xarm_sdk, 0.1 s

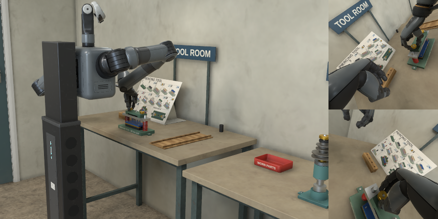R 401 155 933, 0 1 -100, 87 50 1, 21, tips 10 26 123, 25 61 124, 6 66 125, -14 43 56. L 378 389 1015, 0 0 -100, -89 46 0, 18, tips 17 -29 124, 25 -64 125, 6 -64 125, -13 -40 67. Base. Camera -891 -1736 1393, 62 75 -20, 77 -64 1
right.set_servo_cartesian([401.1, 155.5, 932.6, 179.6, -0.3, 119.7])
right.set_gripper_position(189)
right.move_thumb(9.9, 25.9, 122.6)
right.move_index(24.8, 61.3, 124.0)
right.move_middle(5.6, 66.1, 125.3)
right.move_ring(-13.6, 43.0, 56.2)
left.set_servo_cartesian([377.8, 389.0, 1015.3, -180.0, -0.2, -117.4])
left.set_gripper_position(162)
left.move_thumb(16.9, -29.2, 123.9)
left.move_index(25.1, -64.2, 124.5)
left.move_middle(5.6, -63.8, 124.7)
left.move_ring(-13.1, -40.5, 66.6)
base.move(0.0, 0.0, 0.0)

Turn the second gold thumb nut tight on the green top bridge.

right.set_servo_cartesian([402.6, 153.0, 933.7, 179.6, -0.1, 119.5])
right.set_gripper_position(202)
right.move_thumb(9.9, 24.9, 122.6)
right.move_index(24.8, 63.3, 124.0)
right.move_middle(5.6, 67.1, 125.3)
right.move_ring(-13.4, 42.6, 56.6)
left.set_servo_cartesian([378.0, 387.7, 1015.7, -180.0, -0.1, -117.4])
left.set_gripper_position(158)
left.move_thumb(17.0, -28.6, 123.9)
left.move_index(25.0, -64.3, 124.5)
left.move_middle(5.6, -63.7, 124.8)
left.move_ring(-13.2, -40.4, 66.7)
